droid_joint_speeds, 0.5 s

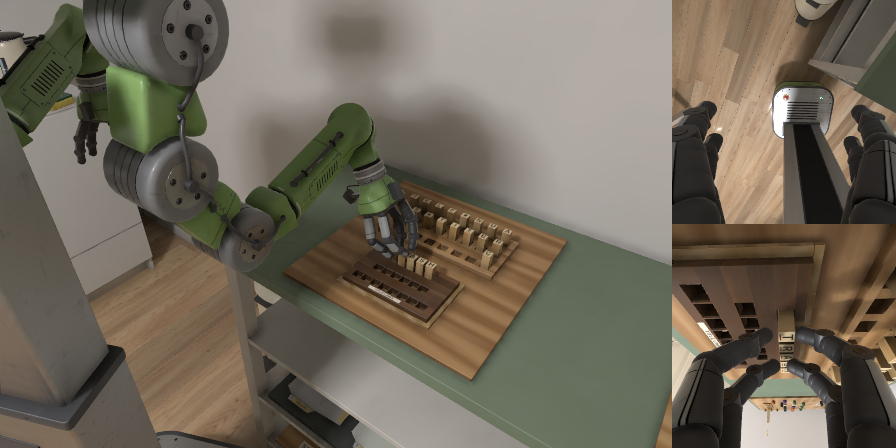R joints 24 -13 33 88 100 134 123, 354 -451 64, -20 -44 -88, 91 -42 0, 21, tips 18 -18 146, 18 19 147, -18 10 146, -18 -12 146. L joints -10 -56 95 79 108 162 -152, 359 148 192, 0 0 -100, 0 -100 0, 126, tips 18 74 147, 18 -74 147, -18 -74 147, -18 74 147. Torso joints 792. Base. Camera -405 -518 665, 79 21 -58, 24 -97 -2

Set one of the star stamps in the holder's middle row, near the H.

[0.07, 0.32, 0.02, -0.27, -0.04, 0.06, -0.14, 0.84, 0.000, 0.000, 0.000, 0.000, -0.005, 0.000, 0.000, 0.006, 0.002, 0.000, -0.003, 0.002, 0.00, 0.00, 0.00, 0.00, 0.00, 0.00, 0.00, 0.00, 0.000, 0.000, 0.000, 0.000, 0.000, 0.000, 0.000, 0.000, 0.000, 0.000, 0.000, 0.000, 0.000, 0.000, 0.000, 0.000]
